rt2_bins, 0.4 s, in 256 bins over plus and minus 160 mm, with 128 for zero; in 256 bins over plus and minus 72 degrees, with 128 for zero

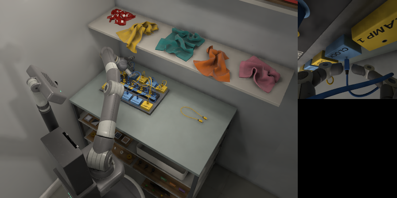R 702 452 63, 60 -32 -73, 54 84 7, 17, tips 0 -21 158, 30 124 157, 0 19 160, -30 125 157. Base. Camera -233 -691 1381, 46 48 -74, 73 -69 0

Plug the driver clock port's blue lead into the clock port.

0 127 130 135 141 148 131 230 128 129 128 128 128 128 128 128 128 128 128 128 128 128 128
